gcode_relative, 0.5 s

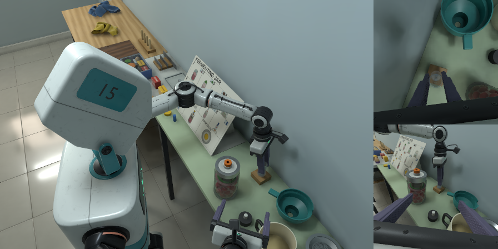R 450 -92 189, 44 78 -44, 87 -50 0, 128. L 617 139 74, 12 -12 -99, -69 -72 0, 33. Base. Camera 224 -529 1035, 9 71 -70, 98 -17 -4

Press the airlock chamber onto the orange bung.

T2 G91 G1 X-11.3 Y-4.5 Z83.1 A0.0 B0.0 C0.0 S23.2
